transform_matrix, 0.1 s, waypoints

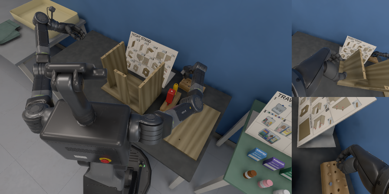R 632 -446 90, 1 0 -100, 94 35 1, 0, tips 15 41 123, 23 54 125, 6 56 124, -10 41 58, -22 41 52. L 619 268 396, -29 -76 -58, -95 17 25, 44, tips 15 -17 124, 21 -77 126, 4 -76 125, -13 -77 122, -28 -79 109. Base. Camera -238 -235 1050, 56 6 -83, 11 -99 0
right matrix: -0.350 0.937 0.007 0.632 0.937 0.350 -0.002 -0.446 -0.004 0.006 -1.000 0.090; gripper: 0.000; thumb: 0.015 0.041 0.123; index: 0.023 0.054 0.125; middle: 0.006 0.056 0.124; ring: -0.010 0.041 0.058; little: -0.022 0.041 0.052
left matrix: 0.093 -0.953 -0.287 0.619 -0.628 0.168 -0.760 0.268 0.773 0.251 -0.583 0.396; gripper: 0.044; thumb: 0.015 -0.017 0.124; index: 0.021 -0.077 0.126; middle: 0.004 -0.076 0.125; ring: -0.013 -0.077 0.122; little: -0.028 -0.079 0.109
base: 0.000 0.000 0.000

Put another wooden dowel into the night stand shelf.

right matrix: -0.342 0.940 0.000 0.626 0.940 0.342 -0.002 -0.432 -0.001 -0.001 -1.000 0.132; thumb: 0.015 0.045 0.122; index: 0.023 0.052 0.124; middle: 0.006 0.055 0.124; ring: -0.011 0.042 0.057; little: -0.021 0.041 0.052
left matrix: 0.091 -0.951 -0.294 0.619 -0.634 0.173 -0.754 0.268 0.768 0.255 -0.587 0.396; index: 0.021 -0.076 0.125; middle: 0.004 -0.077 0.125; ring: -0.013 -0.079 0.122
base: 0.000 0.000 0.001
